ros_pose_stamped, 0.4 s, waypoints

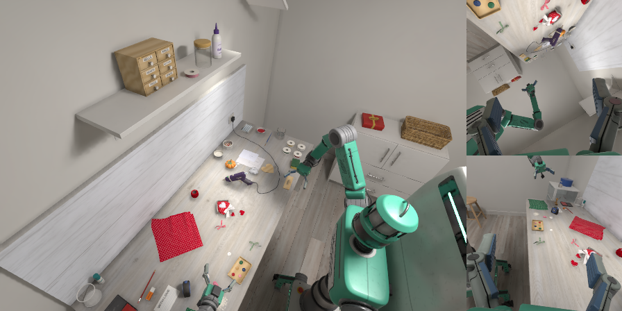R 351 -380 322, 34 90 -29, 93 -37 -4, 116. L 558 250 322, 8 -95 -30, 95 -2 32, 116. Base. Camera 407 582 1386, 24 -68 -70, -93 -36 3
right_pose: {position: {x: 0.3507, y: -0.3803, z: 0.3219}, orientation: {x: -0.669, y: -0.442, z: -0.484, w: 0.349}}
right_gripper: {position: 0.1160}
left_pose: {position: {x: 0.5584, y: 0.2497, z: 0.3218}, orientation: {x: 0.638, y: 0.494, z: -0.321, w: 0.496}}
left_gripper: {position: 0.1160}
base: {forward: 0.0000, left: 0.0000, turn_left: 0.000}

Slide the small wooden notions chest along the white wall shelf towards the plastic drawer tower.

right_pose: {position: {x: 0.3515, y: -0.3806, z: 0.4216}, orientation: {x: -0.669, y: -0.442, z: -0.485, w: 0.349}}
left_pose: {position: {x: 0.5583, y: 0.2499, z: 0.4221}, orientation: {x: 0.638, y: 0.494, z: -0.320, w: 0.497}}
